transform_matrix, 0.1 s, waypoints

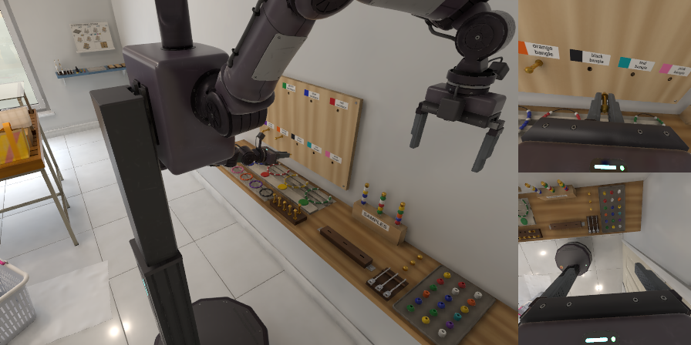R 370 -506 522, 0 0 -100, 0 -100 0, 110. L 568 214 155, 97 -10 -23, -9 -99 8, 11. Base. Camera -214 -731 793, 48 71 -51, 82 -57 -2
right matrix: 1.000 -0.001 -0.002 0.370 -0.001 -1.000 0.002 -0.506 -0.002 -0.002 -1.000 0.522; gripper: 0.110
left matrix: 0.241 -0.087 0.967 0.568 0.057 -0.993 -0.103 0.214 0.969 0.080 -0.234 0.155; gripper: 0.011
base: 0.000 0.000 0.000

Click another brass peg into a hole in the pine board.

right matrix: 1.000 -0.001 -0.001 0.370 -0.001 -1.000 0.001 -0.505 -0.001 -0.001 -1.000 0.522
left matrix: 0.063 -0.007 0.998 0.582 0.009 -1.000 -0.008 0.237 0.998 0.010 -0.063 0.165; gripper: 0.000
base: 0.001 0.000 -0.001
